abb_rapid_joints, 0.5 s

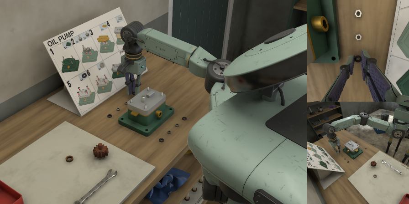R joints 52 107 -88 68 -75 98 -85, 815 -176 39, 0 0 -100, 98 22 0, 16. Torso joints 582. Base. Camera -154 598 848, 61 -55 -57, -67 -75 1
MoveAbsJ [52.1,107.0,-88.2,68.2,-74.9,97.8,-85.1], vmax, fine, tool0;
g_MoveTo 15.7;
Set_torso [582.1];
Set_base [0.0,0.0,0.0];

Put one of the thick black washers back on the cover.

MoveAbsJ [52.0,113.3,-84.1,64.3,-71.1,104.8,-86.6], vmax, fine, tool0;
g_MoveTo 0.0;
Set_base [-0.1,0.0,0.0];
